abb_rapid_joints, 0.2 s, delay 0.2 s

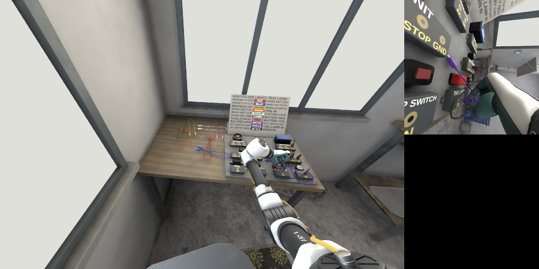R joints 24 22 67 -38 -94 32, 394 -548 71, -61 -40 -68, 51 -86 4, 0, tips 15 37 124, 16 59 126, 7 45 62, -10 43 55, -22 42 51. Torso joints 372. Base. Camera 77 -12 666, 74 -20 -64, -25 -97 1
MoveAbsJ [24.0,22.1,67.4,-38.2,-94.2,31.6], vmax, fine, tool0;
g_MoveTo 0.0;
Set_thumb [14.7,36.8,124.3];
Set_index [15.6,58.7,126.0];
Set_middle [6.7,44.7,62.4];
Set_ring [-9.8,42.9,55.4];
Set_little [-21.8,41.7,50.9];
Set_torso [372.1];
Set_base [0.0,0.0,0.0];

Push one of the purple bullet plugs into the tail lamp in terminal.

MoveAbsJ [23.6,22.5,67.9,-37.8,-94.3,31.5], vmax, fine, tool0;
g_MoveTo 0.4;
Set_thumb [16.4,48.1,120.8];
Set_index [17.6,45.8,121.8];
Set_middle [6.7,44.7,62.5];
Set_ring [-9.9,43.0,55.2];
Set_little [-21.4,41.7,51.1];
Set_base [0.1,0.2,0.0];
